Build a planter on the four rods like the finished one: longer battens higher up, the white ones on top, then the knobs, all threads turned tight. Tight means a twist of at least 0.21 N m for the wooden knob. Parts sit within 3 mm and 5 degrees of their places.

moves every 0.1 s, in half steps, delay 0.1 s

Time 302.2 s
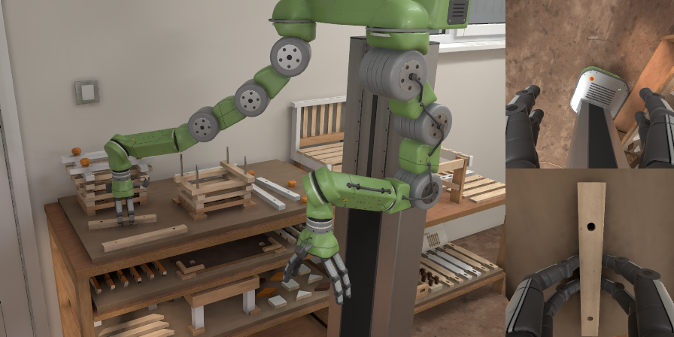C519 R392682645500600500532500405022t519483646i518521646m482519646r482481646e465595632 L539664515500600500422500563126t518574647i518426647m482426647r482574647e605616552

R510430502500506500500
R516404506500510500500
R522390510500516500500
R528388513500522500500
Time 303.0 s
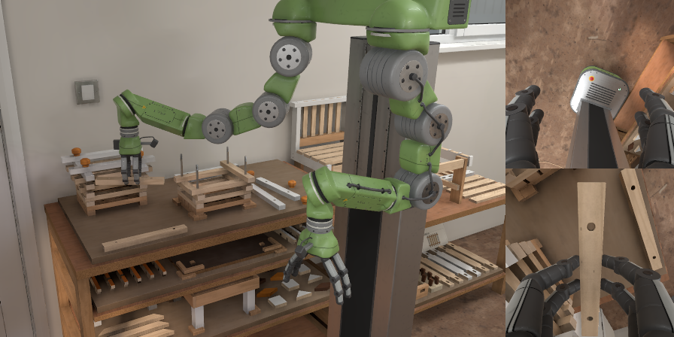C519 R400646649499600501510501400022t519483646i518521646m482519646r482481646e475597633 L539664515500600500422500563126t518574647i518426647m482426647r482574647e605616552

R547454523498538498500
R549464523500540498500
R549468525500540498500e532486505 Le500502500
R549470525500538498500e534478505 Le500504500
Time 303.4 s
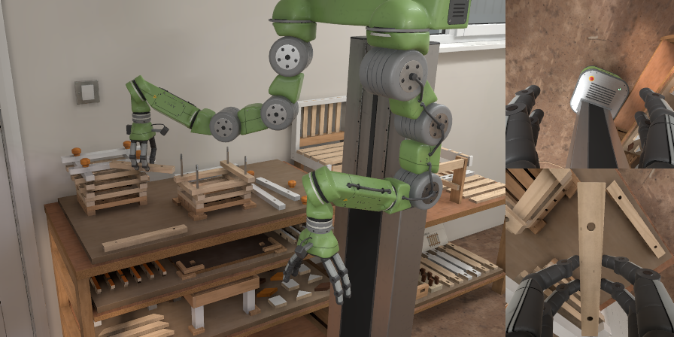C519 R411635654499600500478500402022t519483646i518521646m482519646r482481646e481596635 L539664515500600500422500563126t518574647i518426647m482426647r482574647e605616552

R551472523500538498500e534476503 Le500504500
R551474523500540498500
R549476523500540498500
R549482523500538498500
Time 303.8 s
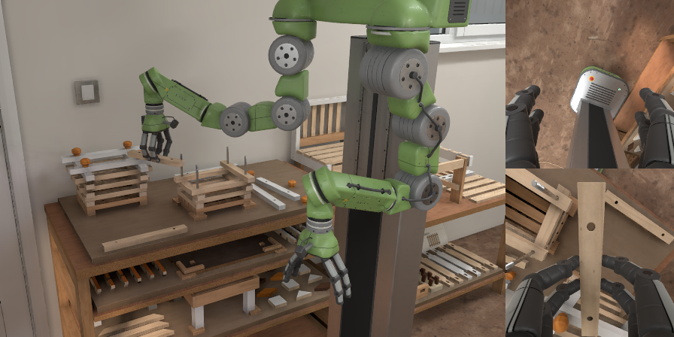C519 R421630659500600500451500413022t519483646i518521646m482519646r482481646e489592635 L539664515500600500422500563126t518574647i518426647m482426647r482574647e605616552

R549490523500538498500
R549498523500538500500
R547504523500538500500
R547508523500538498500
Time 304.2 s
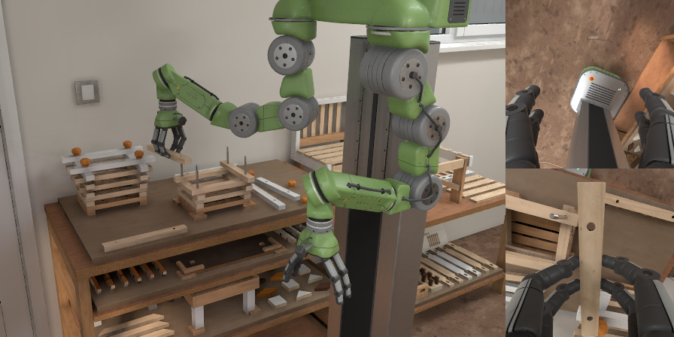C519 R430628664500600500431500428022t519483646i518521646m482519646r482481646e496593636 L539664515500600500422500563126t518574647i518426647m482426647r482574647e605616552

R542510521500532498500
R534508515500526500500
R522504510502516500500
hold
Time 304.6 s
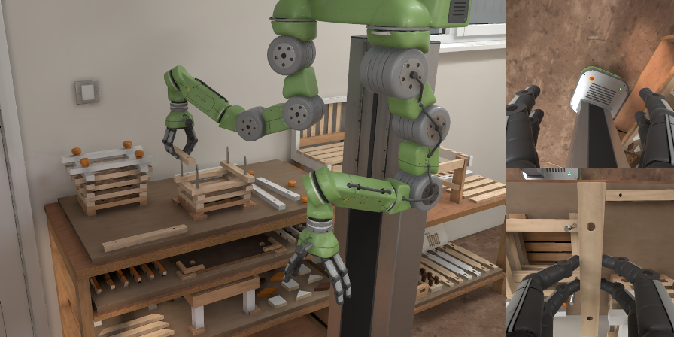C519 R439630669499600500414499448022t519483646i518521646m482519646r482481646e502596636 L539664515500600500422500563126t518574647i518426647m482426647r482574647e605616552

R504500500500502498500
hold
hold
R512498508500498500500
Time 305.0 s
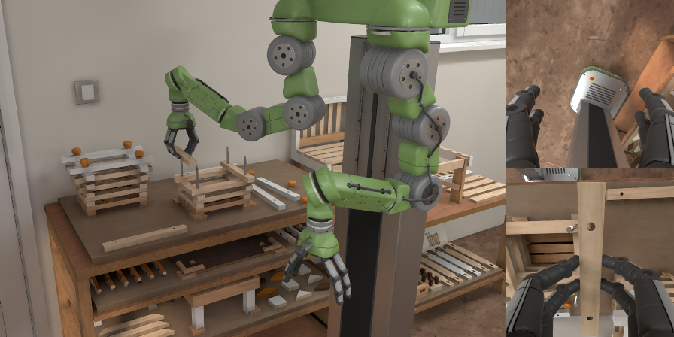C519 R440630669500600500413500450022t519483646i518521646m482519646r482481646e503596636 L539664515500600500422500563126t518574647i518426647m482426647r482574647e605616552

R522500516500496500500e514494500
R526502519
R524502517498498502500
R518502514
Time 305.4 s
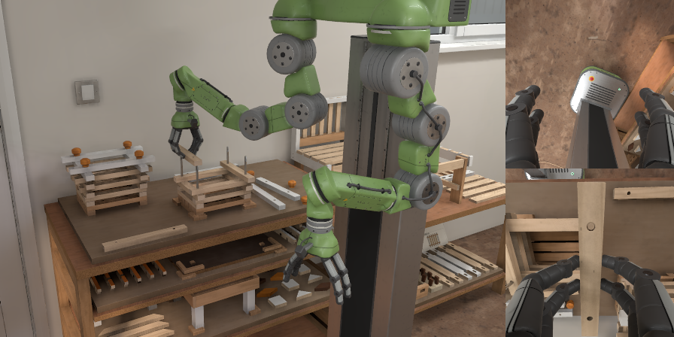C519 R444631673500600500414500448022t519483646i518521646m482519646r482481646e505595636 L539664515500600500422500563126t518574647i518426647m482426647r482574647e605616552

R510502508500498500500
R506508502
R504512500
R502512500
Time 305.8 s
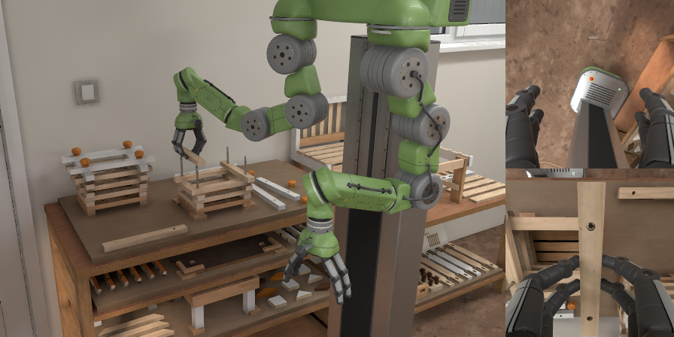C519 R445632674500600499415499447022t519483646i518521646m482519646r482481646e507596636 L539664515500600500422500563126t518574647i518426647m482426647r482574647e605616552

R500510498
R502512498
R502510500
R502506500
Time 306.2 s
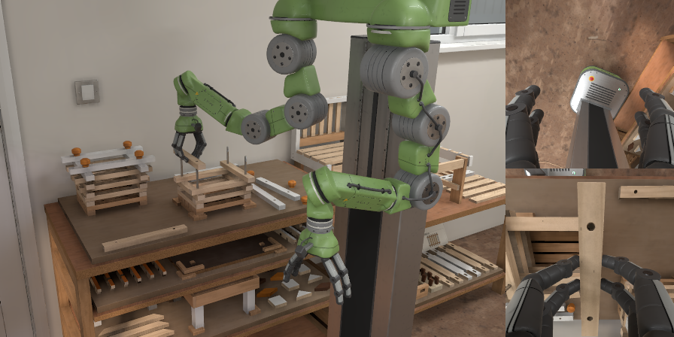C519 R445636674500600499415500447022t519483646i518521646m482519646r482481646e507598636 L539664515500600500422500563126t518574647i518426647m482426647r482574647e605616552

hold
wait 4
R502500498
hold
hold
